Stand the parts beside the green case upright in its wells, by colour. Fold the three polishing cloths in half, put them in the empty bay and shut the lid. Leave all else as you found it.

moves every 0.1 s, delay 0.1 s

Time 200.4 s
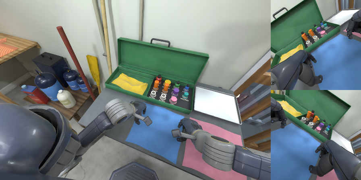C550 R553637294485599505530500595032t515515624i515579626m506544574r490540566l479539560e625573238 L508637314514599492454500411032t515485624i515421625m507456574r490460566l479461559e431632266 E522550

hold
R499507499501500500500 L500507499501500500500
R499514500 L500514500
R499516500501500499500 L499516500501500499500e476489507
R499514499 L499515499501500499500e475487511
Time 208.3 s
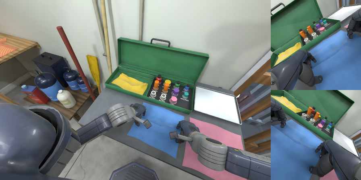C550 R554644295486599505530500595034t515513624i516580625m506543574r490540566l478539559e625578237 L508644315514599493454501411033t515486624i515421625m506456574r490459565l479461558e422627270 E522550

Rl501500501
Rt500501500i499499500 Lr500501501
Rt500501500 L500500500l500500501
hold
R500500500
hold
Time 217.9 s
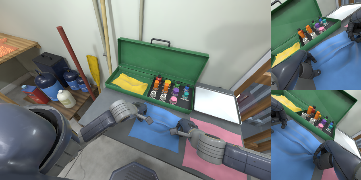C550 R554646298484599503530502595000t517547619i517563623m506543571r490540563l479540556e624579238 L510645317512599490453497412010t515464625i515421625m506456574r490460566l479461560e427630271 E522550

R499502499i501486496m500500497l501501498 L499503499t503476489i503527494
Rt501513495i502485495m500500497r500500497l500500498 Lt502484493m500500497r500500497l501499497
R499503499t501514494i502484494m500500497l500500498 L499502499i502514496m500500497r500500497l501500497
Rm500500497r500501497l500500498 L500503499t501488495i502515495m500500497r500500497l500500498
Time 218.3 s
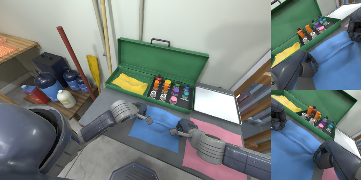C550 R554646298484599503530502595000t516548620i516563624m506543567r490540560l479540554e624579238 L510646317512599490453497412000t517447619i517436623m506456570r490460563l479460556e427629271 E522550

Ri502483494m500500497l500501498 Li502516495m500500497r500500497l500500498
Rm500501498r500501498 Lt501488494m500500497r500500497l500500498
R500503499t502514494m500501498r500501498l500501499 Lt501487494m500500497l500499498
Rm500501499l500501499 Li502517495m500500497r500499498l500499498
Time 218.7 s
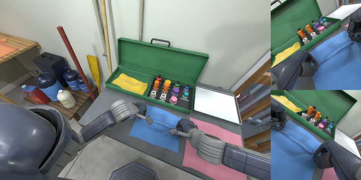C550 R554646298484599503530501595000t516548620i516563624m506544564r490541557l478541552e624579238 L510646317512599490453497412000t517447620i517436624m506456566r490460559l479460553e427630271 E522550

Ri503482494m500501499r500501499 L500504498m500500497
Rr499502499 Lt501486493i502518494m500499498l500499499
L500503499r499499499
Rt502514493 Ll500499499
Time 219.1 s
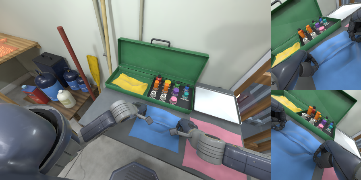C550 R554646298484599503530501595000t516549621i516564624m506545563r490543556l478542551e624579238 L510646317512599491453497412000t517446620i517436624m506455563r491459557l478459552e427630271 E522550

Lr499499499
Lr500499499
Ri502481493 Lr500498499
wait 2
Rt502515493
L500498499500500500500
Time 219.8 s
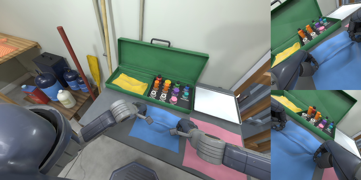C550 R554646298484599503530501595000t516549620i515564624m506545563r490543556l478542551e624579238 L510646317512599490453497412000t517446620i517436624m506455563r490457556l478458551e427630271 E522550

L500495498
L500493497t500486493
L499491497501499500500i501518493
L499492498t501485493
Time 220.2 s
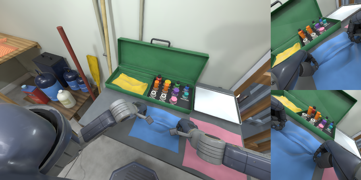C550 R554646298484599503530501595000t516549621i515564624m506545563r490543556l478542551e624579238 L510643316512599490454497411000t516445620i518438624m506455563r490457556l478458551e428630271 E522550

L500496499
hold
Lt500507504i499499502m500502511r500503510l501503509
hold
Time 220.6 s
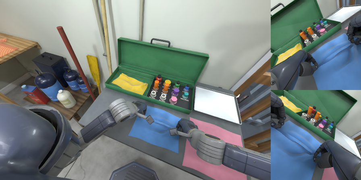C550 R554646298484599503530501595000t516549621i515564624m506545563r490543556l478542551e624579238 L510642316512599491454498411000t515446621i516437624m506455563r490457556l478458551e429631271 E522550

Lt500508503i500502501
R500500500500500500500 Lt500502500i501506500
Li501507500m500500502
Li500506500
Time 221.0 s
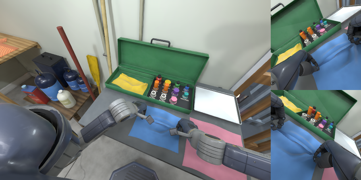C550 R554645298484599504530501595000t516549621i515564624m506545563r490543556l478542551e624579238 L510642316512599491454498411000t515453624i516440626m506457574r490460566l479461560e429631271 E522550

R500501499 Li500507500
Li501508499
Lt500498500i502509498
Lt500504500i500500499
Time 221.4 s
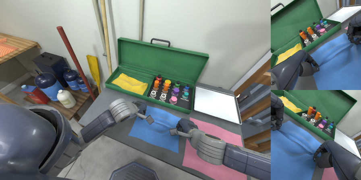C550 R554645297484599504530501595000t516549621i515564624m506545563r490543556l478542551e624579238 L510642316512599491454498411000t515456625i516445627m506457574r490460566l479461560e429630271 E522550

Lt500514499i498488500
L499500499t500520499i498482499
Lt500521499i499483499
L499499498501500499500
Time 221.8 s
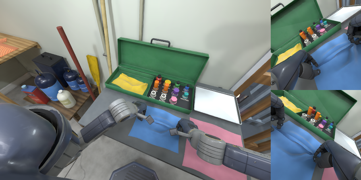C550 R554645297484599504530501595000t516549621i515564624m506545563r490543556l478542551e624579238 L510642316512599491454498411012t515472625i515433626m506457574r490460566l479461560e429630271 E522550

L498499498t500506500
hold
L499502499
L499503499
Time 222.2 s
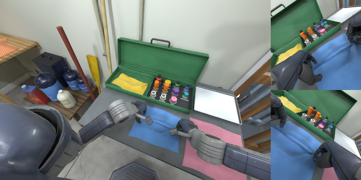C550 R554645297484599504530501595000t516549621i515564624m506545563r490543556l478542551e624579238 L510641316513599492454499411025t515481625i515426625m506457574r490460566l479461560e427630271 E522550

L499503499
L500503499
L500503499
L499502499
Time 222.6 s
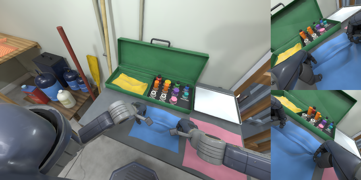C550 R554645297484599504530501595000t516549621i515564624m506545563r490543556l478542551e624579238 L510643316513599492454499411025t515481625i515426625m506457574r490460566l479461560e426629271 E522550

L499501500
hold
hold
L500500499
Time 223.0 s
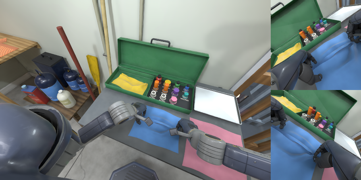C550 R554645297484599504530501595000t516549621i515564624m506545563r490543556l478542551e624579238 L510644316513599492454499411025t515481625i515426625m506457574r490460566l479461560e425629271 E522550

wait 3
L499501499
L500503499
L500504499
L500504499
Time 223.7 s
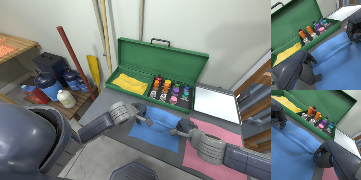C550 R554645297484599504530501595000t516549621i515564624m506545563r490543556l478542551e624579238 L510645315513599492454499411025t515481625i515426625m506457574r490460566l479461560e424628271 E522550

L500504499
L500505499
L500506499
hold
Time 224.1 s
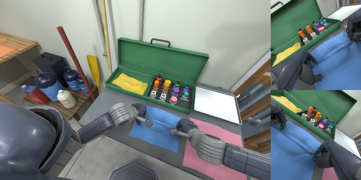C550 R554645298484599504530501595000t516549621i515564624m506545563r490543556l478542551e624579238 L510645316514599492454500411025t515481624i515426625m506457574r490460566l479461560e424628271 E522550

Li500500501
L500505499
L500504499
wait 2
Li500499500
Lt500499499
Lt500498499
Li500498500
hold
Li500499500
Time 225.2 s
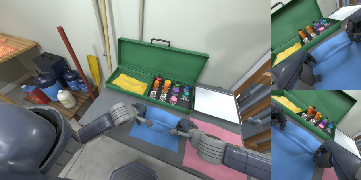C550 R554645298484599504530501595000t516549621i515564624m506545563r490543556l478542551e624579238 L510645316514599493454500411024t515480624i515426625m506457574r490460566l479461560e424628271 E522550

Lt500492501i500508501
Lt500495500i500505500
Lt501485497i502515497m500500497r500500498l500499498
Lt502474492i504527491r500500497l501500497
Lt502474492i504527491m500500497l501500497
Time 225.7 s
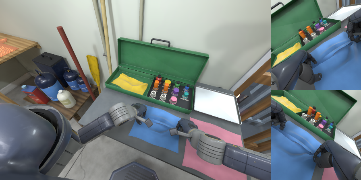C550 R554645298484599504530501595000t516549621i515564624m506545563r490543556l478542551e624579238 L510646316514599493454500411012t516472623i516433625m506457572r490460565l479461558e424628271 E522550

Lt501484495i502517494m500500497r500500497l501500497
Lt501488497i501510497m500500497r500500497
Lt501488496i502511496m500500497l500500498
Lt501489497i502510497m500500497r500499497l500500498
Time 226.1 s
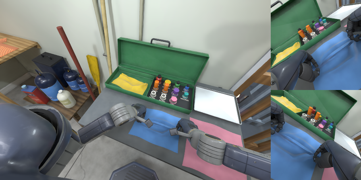C550 R554645298484599504530501595000t516549621i515564624m506545563r490543556l478542551e624579238 L510646316513599492454499411000t516461621i517446622m506457569r490460561l479461555e424628271 E522550

L500502499t500493498i501507498m500500497l500500498
Lt499498500i499503500m500500497r500499497l500499498
Lt499500501i499501501m500500497l500499498
Lt500493498i501508498m500499498r500499499l500499499
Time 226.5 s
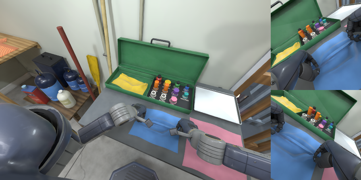C550 R554645298484599504530501595000t516549621i515564624m506545563r490543556l478542551e624579238 L510646316514599492454499411000t516461622i517445623m506457565r490459558l479460553e424628271 E522550

Lt502484494i503516493r500498499l500499500
Lt502482493i503518492l500499499
Ll500499499
Lt501482493
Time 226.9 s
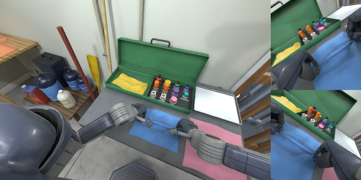C550 R554645298484599504530501595000t516549621i515564624m506545563r490543556l478542551e624579238 L510646316514599492454499411000t517460622i521446624m506456563r490457557l478459551e424628271 E522550

Lt501481492i500519491m500499499r499500499
hold
hold
Li504520491
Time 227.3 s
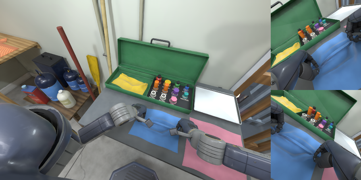C550 R554645298484599504530501596000t516549621i515564624m506545563r490543556l478542551e624579238 L510646315514599492454499411000t514460622i516445624m506455562r489457556l478458551e424628271 E522550

L498503500500500500500
R500500500 L498502500
R500499500 L498501500t504480492
R500496499 L498498500
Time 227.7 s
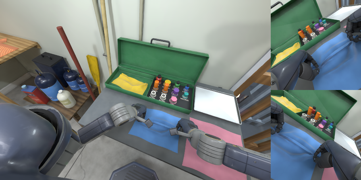C550 R554645298484599503530502595000t516549621i515564624m506545563r490543556l478542551e624579238 L510646315514599492454500411000t514460622i517446624m506455562r489457556l478458551e423628271 E522550

R500492499 L498493500
R499488499 L499488500i504521490
R499484499 L500484500
R499482499 L500481500
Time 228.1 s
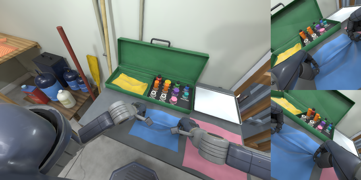C550 R554640297484599503530502595000t516549621i515564624m506545563r490543556l478542551e625576238 L510641316514599492454499411000t514460623i516445624m506455562r489457556l478458551e427630271 E522550

R500481500e500487504 L500481500
R499481500e501486504 L499481500
R499482499501500499500e501488503 L499481500
R499482499e501489502 L499482499e512500513
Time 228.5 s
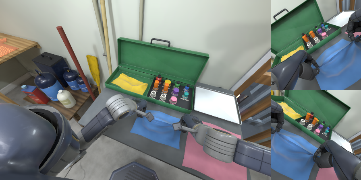C550 R554632297485599504530501595000t516549621i515564624m506545563r490543556l478542551e625571239 L510633316514599492454499411000t514460623i516445624m506455562r489457556l478458551e436632273 E522550

R499481499e501489501 L499482499501500500500e507497521
R499482499e501489501 L499481500e503494528
R499482500e501488501 L499481501
R499482500 L500481500
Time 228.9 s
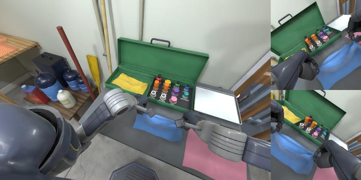C550 R553624297485599504530501595000t516549621i515564624m506545563r490543556l478542551e626566240 L510624316514599493454500411000t514460623i516445624m506455562r489457556l478458551e438630284 E522550

R500482499 L500481500
R500483499 L499483500
R499486499 L499486500
R499490499 L500489499
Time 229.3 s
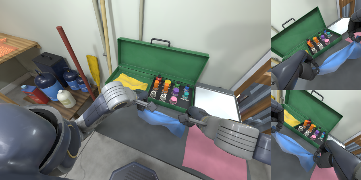C550 R553617297485599504530500595000t516549621i515564624m506545563r490543556l478542551e626562239 L510617316514599493454500411000t514460623i516445624m506455562r489457556l478458551e440625295 E522550

R499493499 L500493499
R500496499 L499496499500501500500
hold
hold
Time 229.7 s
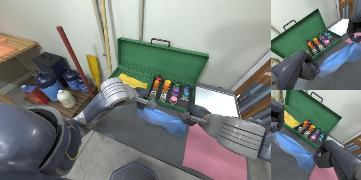C550 R554615297485599504530501595000t516549621i515564624m506545563r490543556l478542551e626561239 L510615316514599493453500412000t514460623i516445624m506455562r489457556l478458551e440624298 E522550

hold
hold
hold
hold
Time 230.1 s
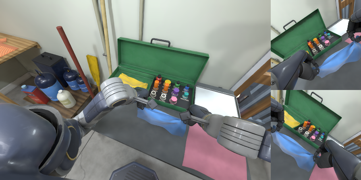C550 R554615297485599504530501595000t516549621i515564624m506545563r490543556l478542551e626561239 L510615316514599493453500412000t514460623i516445624m506455562r489457556l478458551e440624298 E522550

hold
hold
hold
hold
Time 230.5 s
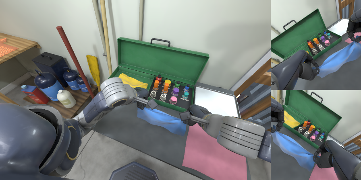C550 R554615297485599504530501595000t516549621i515564624m506545563r490543556l478542551e626561239 L510615316514599493453500412000t514460623i516445624m506455562r489457556l478458551e440624298 E522550

hold
hold
hold
hold
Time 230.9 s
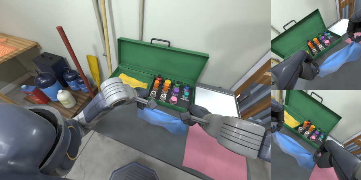C550 R554615297485599504530501595000t516549621i515564624m506545563r490543556l478542551e626561239 L510615316514599493453500412000t514460623i516445624m506455562r489457556l478458551e440624298 E522550

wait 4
R499499499
R497498500 L498499500
R495497502 L495497502
R492495504 L491495505
